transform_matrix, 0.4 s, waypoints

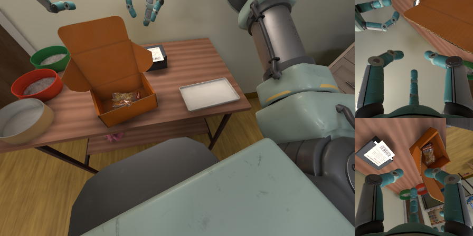R 606 -164 289, 1 30 -95, -36 89 28, 52, tips 0 -34 147, 30 17 146, -30 17 147. L 636 10 369, 55 -57 -62, -43 44 -79, 52, tips 0 34 147, 29 -17 147, -30 -17 147. Base. Camera 90 -31 486, 49 -24 -83, -44 -90 0
right matrix: -0.933 -0.361 0.011 0.606 -0.341 0.890 0.303 -0.164 -0.119 0.279 -0.953 0.289; gripper: 0.052; thumb: 0.000 -0.034 0.147; index: 0.030 0.017 0.146; middle: -0.030 0.017 0.147
left matrix: -0.718 -0.432 0.545 0.636 -0.696 0.443 -0.566 0.010 0.003 -0.786 -0.619 0.369; gripper: 0.052; thumb: 0.000 0.034 0.147; index: 0.029 -0.017 0.147; middle: -0.030 -0.017 0.147
base: 0.000 0.000 0.000

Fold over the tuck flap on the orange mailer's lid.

right matrix: -0.933 -0.359 0.022 0.606 -0.336 0.892 0.302 -0.164 -0.128 0.274 -0.953 0.288; gripper: 0.064; thumb: 0.000 -0.040 0.147; index: 0.035 0.020 0.146; middle: -0.035 0.020 0.147
left matrix: -0.725 -0.427 0.541 0.632 -0.689 0.453 -0.565 0.010 -0.003 -0.782 -0.623 0.355; gripper: 0.051; index: 0.030 -0.017 0.147; middle: -0.030 -0.016 0.147
